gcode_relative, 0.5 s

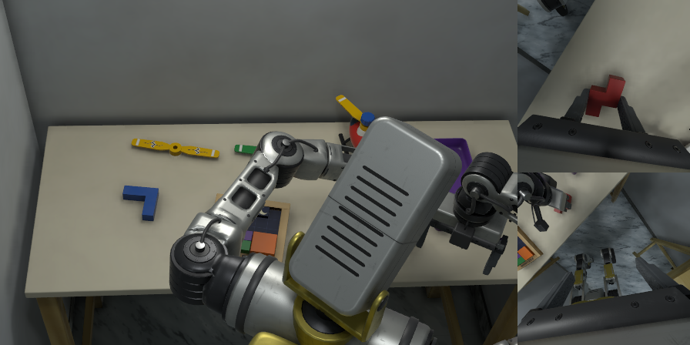R 313 -138 299, 0 0 -100, 0 -100 0, 110. L 498 -11 25, 0 0 -100, 55 83 0, 50. Base. Camera -560 -125 1448, 59 25 -77, 44 -90 5

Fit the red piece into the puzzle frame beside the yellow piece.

T2 G91 G1 X-4.8 Y15.7 Z50.6 A0.1 B0.4 C-2.8 S38.1
